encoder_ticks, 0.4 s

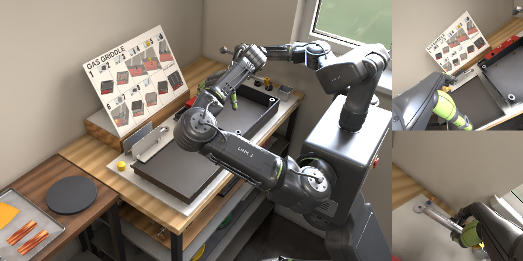R joints 95 47 -107 69 54 -96 110, 569 -496 976, -1 -18 -98, 3 -98 18, 17, tips 15 31 125, 24 63 125, 6 63 125, -10 42 57, -21 41 52. L joints 115 22 -79 109 82 -100 85, 427 17 1186, 0 0 -100, -100 0 0, 96, tips 15 12 123, 21 -106 124, 4 -106 125, -13 -107 122, -28 -104 102. Torso joints 429. Base. Camera -95 925 1929, 43 -64 -64, -82 -57 2
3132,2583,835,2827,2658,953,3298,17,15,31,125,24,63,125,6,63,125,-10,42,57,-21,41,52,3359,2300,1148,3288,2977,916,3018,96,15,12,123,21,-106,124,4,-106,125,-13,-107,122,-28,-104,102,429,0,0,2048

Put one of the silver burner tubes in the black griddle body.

3234,2687,840,3065,2633,1000,3146,2,16,46,120,23,55,123,5,58,122,-10,43,56,-21,42,51,3359,2299,1148,3287,2977,916,3017,96,15,12,123,21,-106,124,4,-106,125,-13,-107,122,-28,-104,102,429,0,0,2048
